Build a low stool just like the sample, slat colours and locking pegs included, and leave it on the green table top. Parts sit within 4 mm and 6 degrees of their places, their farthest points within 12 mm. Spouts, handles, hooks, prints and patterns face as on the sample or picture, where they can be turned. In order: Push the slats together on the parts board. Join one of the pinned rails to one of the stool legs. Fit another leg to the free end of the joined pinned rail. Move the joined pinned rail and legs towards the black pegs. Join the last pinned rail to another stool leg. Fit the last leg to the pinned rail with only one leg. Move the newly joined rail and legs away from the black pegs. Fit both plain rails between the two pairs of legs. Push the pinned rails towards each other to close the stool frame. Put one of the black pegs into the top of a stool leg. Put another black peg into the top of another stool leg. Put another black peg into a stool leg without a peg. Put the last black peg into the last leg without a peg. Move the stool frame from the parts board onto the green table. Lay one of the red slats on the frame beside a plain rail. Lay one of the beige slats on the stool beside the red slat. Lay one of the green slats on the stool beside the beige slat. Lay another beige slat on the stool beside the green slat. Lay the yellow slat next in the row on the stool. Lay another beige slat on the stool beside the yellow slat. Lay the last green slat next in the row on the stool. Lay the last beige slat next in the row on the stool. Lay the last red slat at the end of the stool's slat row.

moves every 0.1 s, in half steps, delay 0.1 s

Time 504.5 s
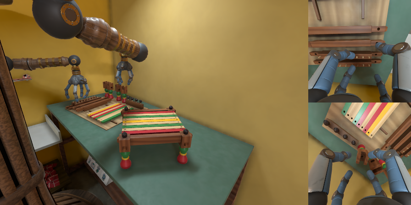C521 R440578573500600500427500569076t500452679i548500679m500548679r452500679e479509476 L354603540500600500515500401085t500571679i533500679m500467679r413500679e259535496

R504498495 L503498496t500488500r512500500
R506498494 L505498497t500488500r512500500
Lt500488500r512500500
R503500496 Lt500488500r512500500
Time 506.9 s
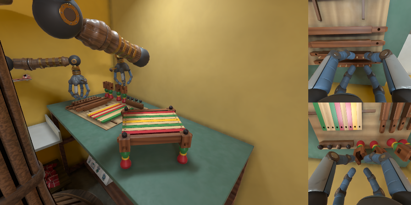C521 R439579572511599513493488599051t500465678i535500678m500535678r465500679e482516472 L355603540500600500515500401046t500533679i533500679m500467679r467500679e260535496

R498512497509530500500
R498522497507522501500
R498528497 L501498497
R501532497
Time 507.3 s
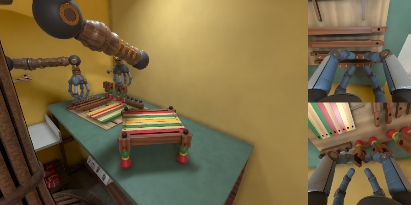C521 R438584572514598515510483598053t500464679i536500679m500536679r464500679e481520471 L355603540500600500515500401046t500533679i533500679m500467679r467500679e260535496

R503534496500500500500
R501534497e491510500
R501530497e492506502
R503522496
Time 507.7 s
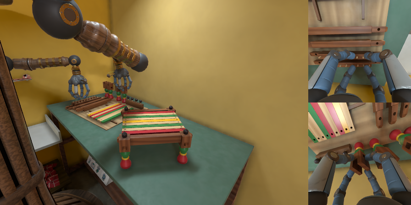C521 R438592572514598515510484598053t500464679i536500679m500536679r464500679e480523470 L354603540500600500515500401046t500533679i533500679m500467679r467500679e260535496

R501510497
hold
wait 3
Rt500503500i497500500m500497500r503500500
Rt500509500i491500500m500491500r509500500
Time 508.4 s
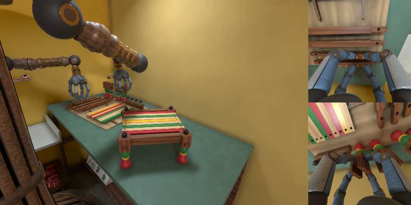C521 R438593572514598515510483598051t500465679i536500679m500536679r464500679e480523470 L354603540500600500515500401046t500533679i533500679m500467679r467500679e260535496

Rt500507500i494500500m500494500r506500500
Rt500504498i493500497m500493497r508500497
Rt500508495i486500493m500486493r513500493
R501500497t500514492i479500488m500479488r520500489
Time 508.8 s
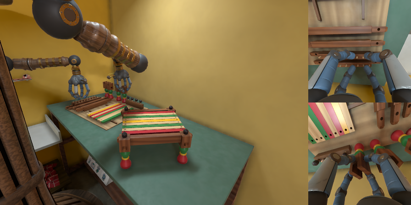C521 R438593572514598515510483598041t500470678i530500678m500530678r471500678e480524470 L354603540500600500515500401046t500533679i533500679m500467679r467500679e260535496

Ri480500490m500481490r518500490
hold
Ri482500491
hold
R503496496
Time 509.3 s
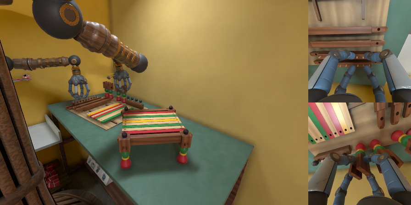C521 R438594572514598515510483598039t500470678i529500677m500529677r472500678e480524470 L354603540500600500515500401046t500533679i533500679m500467679r467500679e260535496

R510490497
R516486500
R514494501
R511506499
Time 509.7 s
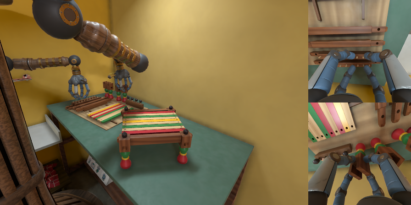C521 R440592572514598515510483598039t500470678i529500677m500529677r472500678e481523470 L355603540500600500515500401046t500533679i533500679m500467679r467500679e260535496

hold
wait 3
R501498497t500510496i486500494m500486494r513500494
Rt500503498i495500498m500495498r505500498
Rt500499500i501500500m500501500r499500500
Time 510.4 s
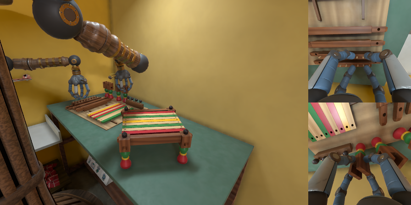C521 R441594572514598515510483598040t500470678i529500678m500529677r471499678e481524469 L354603540500600500515500401046t500533679i533500679m500467679r467500679e260535496

Rt500499500i501500500m500501500r499500500
Rt500499500i501500500m500502500r499500500
Rt500498500i502500500m500502500r498500500
Rt500494500i506500500m500506500r493500500
Rt500488500i513500500m500512500r487500500
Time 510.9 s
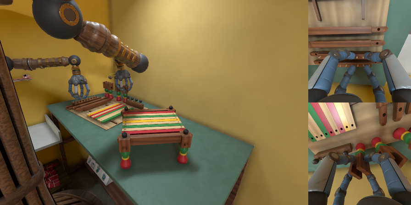C521 R441593572514598515510483598048t500466678i533500678m500533678r468499678e481524469 L354603540500600500515500401046t500533679i533500679m500467679r467500679e260535496

Rt500487501i515500501m500514501r485500501
Rm500511501
Rt500495500
Rr497500500
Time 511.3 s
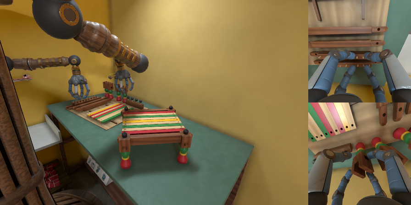C521 R441593572514598515510483598075t500452679i548500679m500547679r453499679e481524469 L354603540500600500515500401046t500533679i533500679m500467679r467500679e260535496

Rt500499500
Rm500501500
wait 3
R503498496498492501500
R503498496494482501500
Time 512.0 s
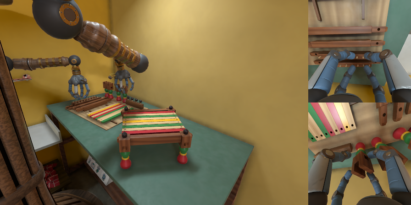C521 R441593572513598515507484598077t500452679i548500679m500548679r452499679e481523469 L354603540500600500515500401046t500533679i533500679m500467679r467500679e260535496

R502498499491472500500
R502498499489464501500
R502498499489462504500
R502496499489462504500
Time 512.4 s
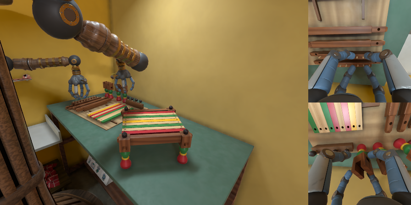C521 R441594572509599510482492598077t500452679i548500679m500548679r452499679e480521471 L354603540500600500515500401046t500533679i533500679m500467679r467500679e260535496

R501496497490460503500e489480513
R501498497491460505500
R503498498491462505500
R503498498492462507500
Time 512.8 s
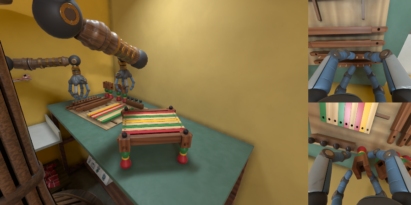C521 R441594572504600504453498588077t500452679i548500679m500548679r452499679e479518473 L354603540500600500515500401046t500533679i533500679m500467679r467500679e260535496

R508498498494468506500
R511500496495478503500
R514500497497488502500
R517500497
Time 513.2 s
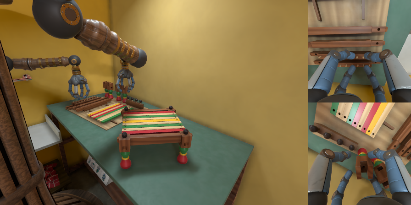C521 R443594572500600500438500578077t500452679i548500679m500548679r452499679e478517473 L355603540500600500515500401046t500533679i533500679m500467679r467500679e260535496

R511500496
hold
hold
hold
hold
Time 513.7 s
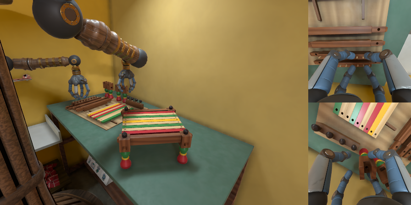C521 R444594572500600500438500578077t500452679i548500679m500548679r452499679e479517473 L354603540500600500515500401046t500533679i533500679m500467679r467500679e260535496

R499498498500494500500
R496496500500486500500
R492496502500484500500
R494498501502486499500
R497498499
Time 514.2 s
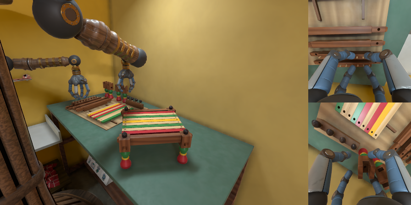C521 R443594573500600500431500572077t500452679i548500679m500548679r452499679e477516474 L354603540500600500515500401046t500533679i533500679m500467679r467500679e260535496

R501498497501498502500
hold
hold
L502504499
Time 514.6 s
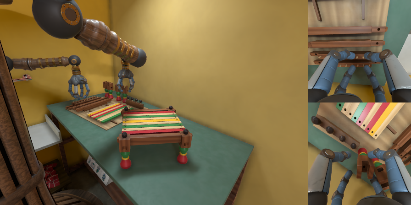C521 R443594573500600500429500571077t500452679i548500679m500548679r452499679e478517474 L355603540500600500515500401046t500533679i533500679m500467679r467500679e260535496

L502510499
L501514497
L501516497
L500516500502502499500
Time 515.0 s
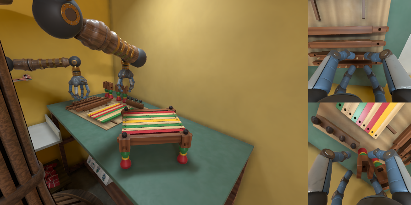C521 R443594573500600500429500571077t500452679i548500679m500548679r452499679e478517474 L355605540500600500515500401046t500533679i533500679m500467679r467500679e260536496

L500518500
L501520497
L501520497
L502518499
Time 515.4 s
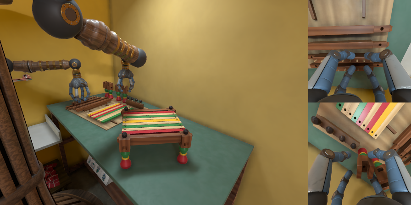C521 R443594573500600500429500571077t500452679i548500679m500548679r452499679e478517474 L355610541500600500514500401046t500533679i533500679m500467679r467500679e261538494

L502514499
L503510496
L502512495
L503514496r499501500
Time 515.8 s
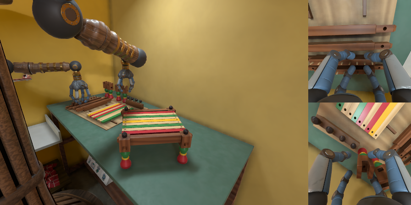C521 R443594573500600500429500571077t500452679i548500679m500548679r452499679e478517474 L355613541500600500514500401046t500533679i533500679m500467679r468499679e261540493

L501514497
L501510497r498500501e506498506
hold
Lr498499501
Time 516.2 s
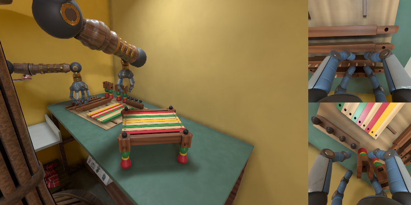C521 R443594573500600500429499571077t500452679i548500679m500548679r452499679e478517474 L355615541501600501514501401045t500533679i530499678m500468678r468501678e261540494

Li504502501m499498501r497499501
Rt500503500i497500500m500498500r503501500 Lt500498500i500502501r501499501
Rt500509500i491500500m500492500r509501500 Lt500496500i498502501r504499500
Rt500512500i487500500m500489500r512500500 Lt500495500i498501501
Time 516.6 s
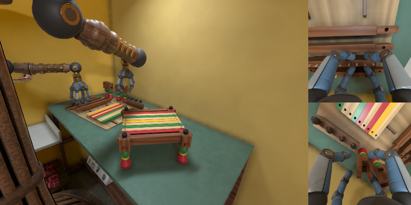C521 R443594573500600500429499571074t500454679i546500679m500547679r453500679e478517474 L355615541501600501514501401044t500532679i530499678m500468678r469501679e261540494

Rt500512500i487500500m500488500r513500500 Lt500496500i497501501m500498501r505499500
Rt500512500i500501499m500502500r513500500 Lt500499500i500501500m499500500r501500500
Rt500502499i493502497m502494498r504500498 Lt500490495i485501492m500516493r516501492
R503500496499500498500t500507495i480503491m502481492r513500492 Lt500480488i470501482m499531483r531501481
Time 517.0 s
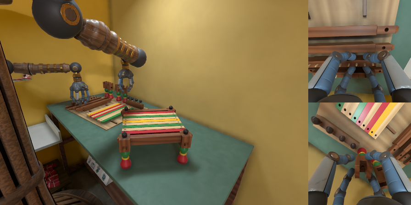C521 R442594573500600500429499571054t500469679i540498680m498543680r468500679e478517474 L355616540501600501514501401040t500528679i528499679m501469678r472499679e261540494

Rt500516489i466502483m502465483r525500484 Lt500473483i462500474m500538475r539501473
Rt500523486i458503475m503458476r533500478 Li467496478m503533479r537503475
Rt500519489i460505476r527502483 Lt500478486i471491480m507527482r535508476
Rt500511493i463509477m509463478r517505489 L501496497i473487482m508526483r530513479
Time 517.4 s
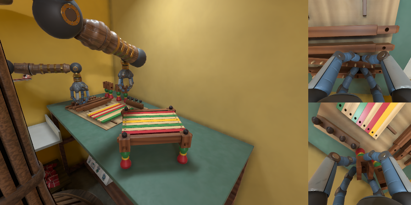C521 R443594573500600500429500571035t500480671i531492676m493535676r485496668e477516474 L355616541500600500514500401024t500522675i518507674m495479673r480492675e261540494

Rt500506497i464511477m512462477r508506497 L501484497i473486481r530515479
Rr507507497 L501466497i473485481m508527483r530517479
Rt500505497i463512476m513462476r507507497 L502446499
R501494497m514462476 L507430496500506500500i472483481m509527483r530519479
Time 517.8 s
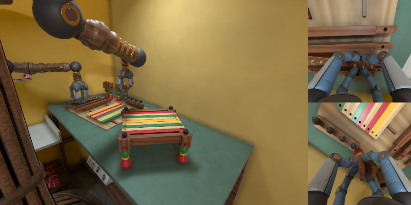C521 R443594573500600500429500571033t500481671i531492676m492534676r486496668e477516474 L355611541500600500514500401024t500522675i519507674m496479674r480492675e260538495

R501482497i462513475m514461475e497486506 L525420491500522500500i472482480m510527482r530520478e513458536
R501466497t500505497m515461474r507507497e501480506 L546420484500542500500i472481480r530521478e526448550
R503446496i462514474r506507497e504474507 L567432476500562500500i472480479m511527482r531523477e546450557
R502430495t500505498m516461475r506508498e504470507 L583446472500576500500e560452558
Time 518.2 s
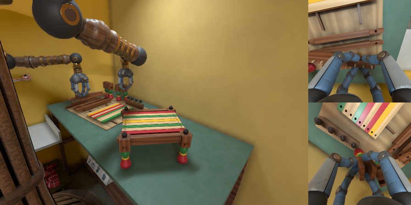C521 R443589573500600500429500571033t500481671i531492676m493534676r486496669e479513474 L362595538500600500490500400024t500522675i519506674m495478674r479492675e265528504

R505420488t500504498m517462475r505508498e511468503 L589450471500580500500t499478486i472478479m512527482r531525477e568450556
R507420476500504500500i463515475e523472496 L588450469499582498500e572452551
R514438442500510500500m517463476r504508498e548492475 L586448470499582498500t499478486i471476478m513527482r531527477e572454547
R521460410498514501500i463516476m517463476e569512452 L585448471499580498500e576456542
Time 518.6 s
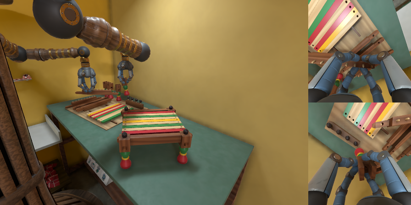C521 R444572569501600501431500572034t500481671i531491676m494534676r486497669e488508471 L381584532500600500433500426024t500522675i519506674m495478674r479492675e281517516

R528486390499518503500t500503498i463517475m518462475r503507499e579532436 L581452473501574497500t499478486i471475478m514527482e571460534
R531506380499520503500e574544424 L571460476501564497500e566466527
R531514375497522502500t500502499i463518475m518462475r502507500e568546421 L549472482499546498500e548476517
R529512376497522502500m519462475r501507500e571516422 L528482489499528498500t499478486m515528481
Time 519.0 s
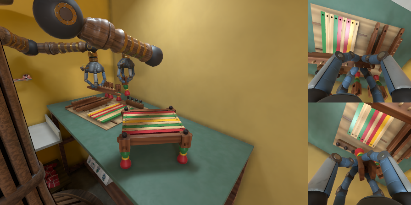C521 R450570545500600502442499581034t500481671i531491676m494534676r485497669e506516453 L398574527501600500405500470024t500522675i519506674m495478674r479492675e294508522

R528512377497522499500i463519474m519462474e571504417 L510490494501512497500t499478486m516528481
R528512377496522500500t500502499r500507500e568490416 Lt499478486
R528514377497522502500i463520474m520461474r500507501e561494413 L497498499499500498500t499478486m517528481
R529514376497520502500t500501500e550514406 Lt498478486
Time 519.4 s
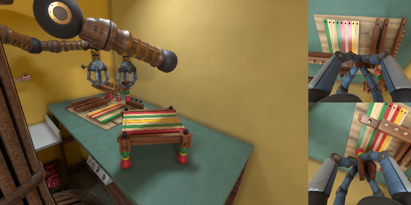C521 R456573518501600502457499590034t500481671i531491676m495534676r485498670e522516433 L401573526501600500402501479024t500522675i519506674m496478674r479492675e296508523

R529514376497520502500i462521473r500507501e543512405 Lt498478486r530527477
R525512381497522502500e545484408 Lt498478486m518528481
R506512400496520500500r500507501e531488432 Lt498478486
R488510429497516499500e511508462 L496498497500500500500t498478486m519528481
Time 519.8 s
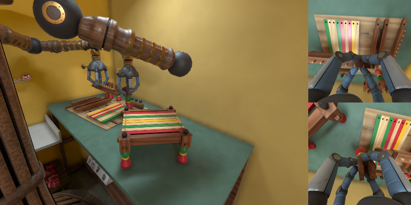C521 R462576492500600501472499596035t500480672i531491676m495535676r485498670e532516412 L401573526501600499402501479025t500522675i519506674m496478674r479492675e296508522

R475506471498510501500t500500499m519461473r499507501e495514498 Lt498478486
R470502503e486508528 Lt498478486
R481500511r499508500 Lt498478486i471475477m520528480
R492498502t500501500 Lt498478486
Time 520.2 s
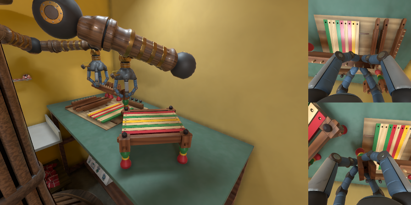C521 R457578487500600501478499597036t500480671i530491675m495535676r484498671e531518413 L401573526501600499402501479025t500522675i519506674m496478674r479492675e296508522

R498496497498500501500 Lt498478486
R498496497r500507501 L498496497t498478485m521528480
Lt498478486
Lt498478486
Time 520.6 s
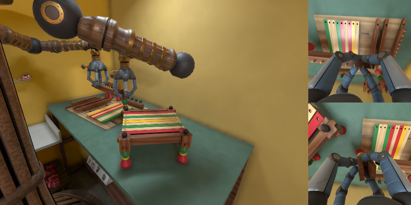C521 R457577487500600500478500597036t500480672i530491675m495535676r484498671e530518413 L401573526501600499402501479025t500522675i519506674m497478674r480492675e296508523

Lt498478486m521528480r529527478
R496498500r499508500 L497498499t498478486m522528480
R494498501502500499500t500500501m518460472 L495500498t498478486
Rr499508501 Lt497478486
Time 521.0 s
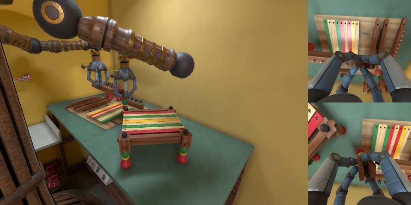C521 R457578487500600500478500597036t500480672i530491675m495535676r484498671e530518414 L400573526501600499402501479025t500522675i519506674m497478674r480492675e295508522

L497498499t497478486
Rt500500499 Lt497478486
Lt497478486
Lt497478486
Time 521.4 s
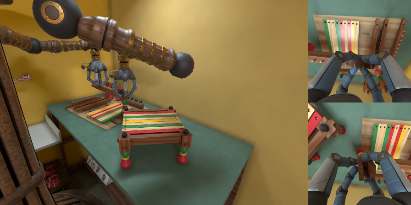C521 R457578487500600500478500597037t500479672i530491675m495535676r483498671e530518414 L400573527501600499402501479025t500522675i519506674m497478674r480492675e295508522

R496498497502504503500 L498498497499498498500t497478486
R496500497505508504500t500501500 L498500497499496498500t497478486m523528480
R495500498506510506500 L498500497499496498500t497478486
R495502498507510508500 L498500497496494497500t497478486
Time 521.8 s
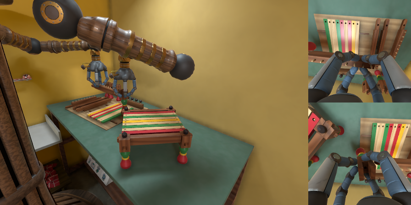C521 R456578487497600503483497598037t500479672i530491675m495535676r483499671e530520411 L400574526502600499403501477025t500522675i519506674m497478674r480492675e295508522

R495502498507512508500 L497500499496494497500t497478486
R495502498505510509500i463522474 L499500498499496498500t497478486
R491500500 L503498494499496498500t497478486
R490498503502500503500 L505498493t497478486
